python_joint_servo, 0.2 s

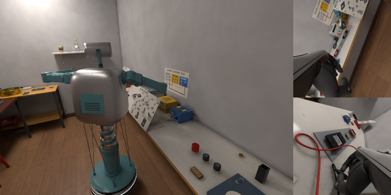R joints 53 57 -77 93 37 -31 22, 529 -300 15, 15 -14 -98, 85 53 5, 1, tips 17 34 106, 19 56 108, 6 45 64. L joints 94 88 -88 105 115 -55 -71, 458 401 254, 32 10 -94, -29 96 0, 9, tips 18 -30 106, 18 -64 108, 6 -44 74. Torso joints 308. Base. Camera -998 -537 698, 92 15 -36, 15 -99 -4
right.servo_j([0.927, 0.990, -1.339, 1.626, 0.644, -0.541, 0.384])
right.gripper.move(0.001)
right.move_thumb(0.017, 0.034, 0.106)
right.move_index(0.019, 0.056, 0.108)
right.move_middle(0.006, 0.045, 0.064)
left.servo_j([1.644, 1.536, -1.534, 1.836, 2.002, -0.960, -1.231])
left.gripper.move(0.009)
left.move_thumb(0.018, -0.030, 0.106)
left.move_index(0.018, -0.064, 0.108)
left.move_middle(0.006, -0.044, 0.074)
torso.move(0.308)
base.move(0.000, 0.000, 0.000)

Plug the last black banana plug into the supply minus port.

right.servo_j([0.917, 0.972, -1.343, 1.579, 0.639, -0.507, 0.373])
right.gripper.move(0.000)
right.move_thumb(0.017, 0.035, 0.106)
right.move_index(0.019, 0.054, 0.107)
right.move_middle(0.006, 0.045, 0.066)
left.move_index(0.018, -0.063, 0.108)
left.move_middle(0.007, -0.044, 0.074)
